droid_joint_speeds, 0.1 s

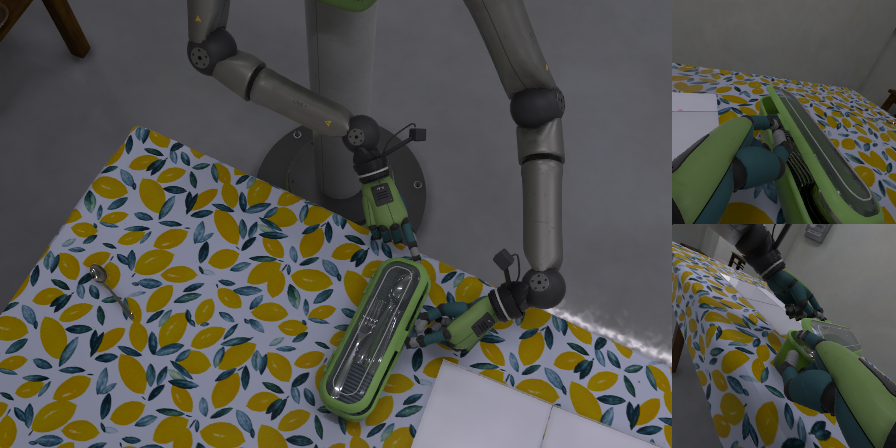R joints 32 -6 -87 79 -18 -47 72, 384 298 783, 20 35 -91, 75 54 38, 0, tips 32 82 89, 25 139 102, 6 40 64, -10 37 58, -21 37 54. L joints 11 37 6 65 101 -68 -24, 531 385 830, 0 -81 -59, -99 6 -9, 0, tips 32 -78 94, 28 -109 122, 5 -41 64, -10 -38 59, -22 -37 54. Camera 925 399 2081, -37 -16 -92, -40 92 0

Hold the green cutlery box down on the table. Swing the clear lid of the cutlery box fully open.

[-0.05, -0.01, 0.02, -0.21, -0.10, 0.20, 0.07, 1.00, 0.000, 0.000, 0.000, 0.000, 0.000, 0.000, 0.000, 0.000, 0.000, 0.000, 0.000, 0.000, 0.000, 0.000, 0.000, 0.00, 0.00, 0.00, 0.00, 0.00, 0.00, 0.00, 1.00, 0.000, 0.000, 0.000, 0.003, -0.004, -0.012, 0.000, 0.000, 0.000, 0.000, 0.000, 0.000, 0.000, 0.000, 0.000]
